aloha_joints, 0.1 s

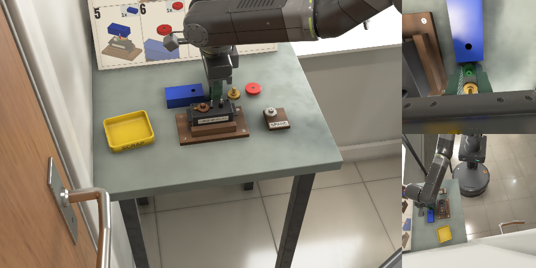R joints 14 62 47 0 72 -30, 706 -228 14, -1 0 -100, 27 -96 0, 22. Torso joints 371. Camera 633 517 739, 9 -65 -75, -99 -12 -2
[0.245, 1.077, 0.812, 0.002, 1.256, -0.522, 0.20, 0.371]

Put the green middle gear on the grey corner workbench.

[0.244, 1.076, 0.813, 0.002, 1.256, -0.522, 0.38, 0.371]
